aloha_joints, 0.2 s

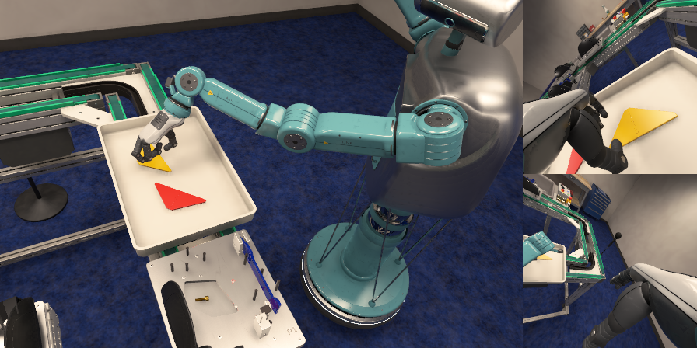R joints 138 4 -79 61 -94 101 -122, 520 0 1305, 0 0 -100, 100 0 0, 96, tips 15 -12 123, 21 106 124, 4 106 125. L joints 78 -1 10 40 -42 -87 55, 699 353 944, 0 0 -100, -42 -91 0, 29, tips 16 -16 108, 16 -78 108, 6 -43 74. Torso joints 264. Camera 304 941 1644, 13 -67 -73, -94 -31 12
[1.362, -0.018, 0.179, 0.702, -0.727, -1.527, 0.955, 0.30, 0.016, -0.016, 0.108, 0.016, -0.078, 0.108, 0.006, -0.043, 0.074, 2.417, 0.062, -1.377, 1.069, -1.634, 1.761, -2.136, 1.00, 0.015, -0.012, 0.123, 0.021, 0.106, 0.124, 0.004, 0.106, 0.125, 0.264]

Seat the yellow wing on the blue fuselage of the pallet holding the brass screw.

[1.336, -0.011, 0.181, 0.688, -0.701, -1.462, 0.922, 0.32, 0.016, -0.015, 0.108, 0.016, -0.079, 0.108, 0.006, -0.043, 0.074, 2.417, 0.061, -1.377, 1.068, -1.634, 1.761, -2.136, 1.00, 0.015, -0.012, 0.123, 0.021, 0.106, 0.124, 0.004, 0.106, 0.125, 0.264]
